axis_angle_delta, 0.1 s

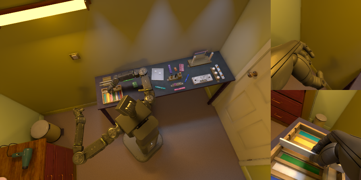R 503 -36 49, -30 16 -94, 55 83 -3, 0, tips 13 33 104, 18 44 105, 4 45 105, -9 36 48, -18 35 43. L 500 303 222, 49 -59 -64, -77 -64 0, 24, tips 13 -14 91, 13 -65 92, 5 -36 62, -8 -34 55, -18 -33 50. Base. Camera -323 172 1586, 39 -25 -89, -66 -74 -8

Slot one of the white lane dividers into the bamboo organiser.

right position: 0.1 0.0 0.7; rotation: -1.00 -0.05 0.03 0.1; thumb: 0.3 2.0 -1.0; index: -0.1 -1.3 -0.6; middle: 0.0 -0.9 -0.5; ring: 0.0 0.0 -0.1; little: 0.0 0.0 0.0
left position: 0.0 0.0 0.0; gripper: 2.4; thumb: 0.0 0.0 0.0; index: 0.0 -0.1 0.0; middle: 0.0 0.0 0.0; ring: 0.0 0.0 0.0; little: 0.0 0.0 0.0
base: 0.0 0.0 0.0
